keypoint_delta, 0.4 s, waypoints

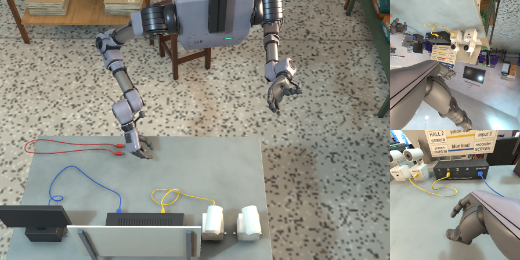R -184 1544 998, 62 79 0, -18 14 -97, 16, tips 15 25 125, 22 68 125, 5 44 74, -11 40 67, -27 38 59. L 373 1269 1057, 24 -50 -83, 75 -46 49, 96, tips 15 12 123, 26 -105 124, 5 -106 125, -16 -106 122, -40 -102 103. Base. Camera 1605, 1 81 59, 100 -1 0

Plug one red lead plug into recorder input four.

R495499499498500497500499505t500500500i500500500m500500501r500500500l500500500 L496501500500501499499500499t500500500 B490422432
